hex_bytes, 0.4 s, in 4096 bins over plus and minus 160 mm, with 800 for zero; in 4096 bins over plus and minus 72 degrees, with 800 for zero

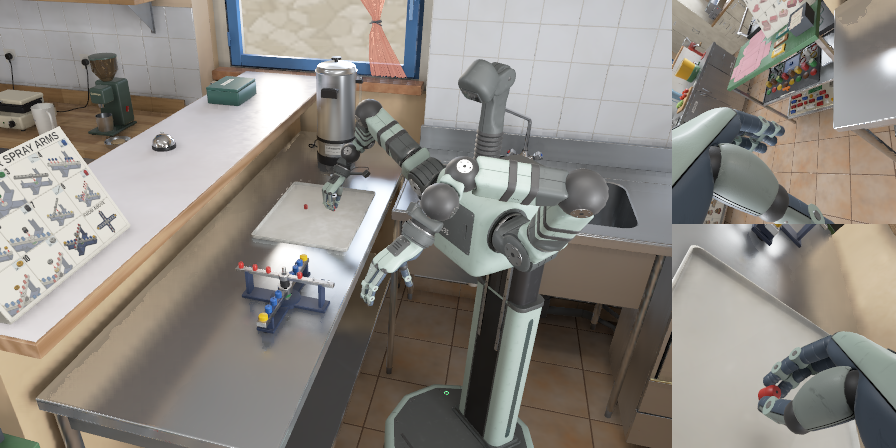R -9 934 1805, 0 100 0, -72 0 -69, 7, tips 13 29 104, 21 48 105, 5 49 105, -8 34 51. L 101 650 905, 0 100 0, 90 0 43, 81, tips 13 10 103, 18 -89 104, 3 -89 105, -11 -90 102. Base. Camera 1005, 0 49 87, 100 0 0

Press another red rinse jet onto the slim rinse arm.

AD6B7466E8007FE7A2FFF8008008008008008008008008008008007F1800800800800800800000800800800800800800800800800800800800800800800
